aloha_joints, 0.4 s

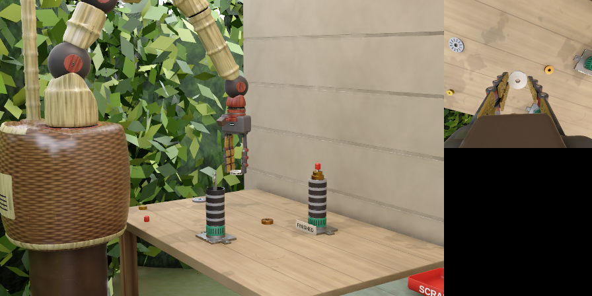R joints 10 26 40 85 1 29 -31, 585 -90 175, 0 1 -100, 35 -94 0, 45. Torso joints 450. Base. Camera -653 -1913 581, 54 83 -15, 84 -54 -1
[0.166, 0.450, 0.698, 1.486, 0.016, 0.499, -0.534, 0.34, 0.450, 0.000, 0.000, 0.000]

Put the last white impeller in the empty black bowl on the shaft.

[0.321, 0.292, 0.729, 1.645, 0.003, 0.479, -0.741, 0.32, 0.450, 0.000, 0.000, 0.000]
